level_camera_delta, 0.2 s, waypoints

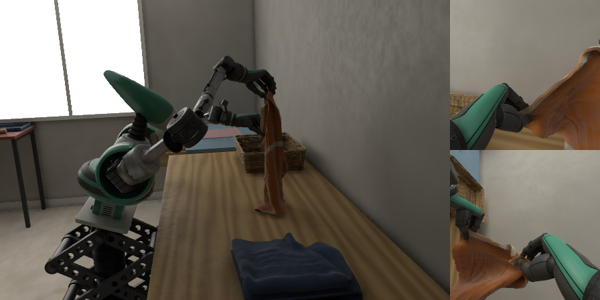R 151 193 1597, 62 79 3, 46 -38 80, 0, tips 21 46 121, 21 65 127, 4 57 125, -12 53 122, -27 56 109. L 147 361 1733, 59 62 -52, -80 35 -48, 0, tips 15 -38 125, 21 -50 126, 2 -48 125, -12 -47 122, -28 -49 109. Base. Camera 1393, -1 24 97, 100 4 0

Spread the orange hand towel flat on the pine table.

R503486487500500499499t498523488i499476491m500493496r500501500l500500500 L501475500512502498500t505465483i497521490m503510495l500500500 B500500500
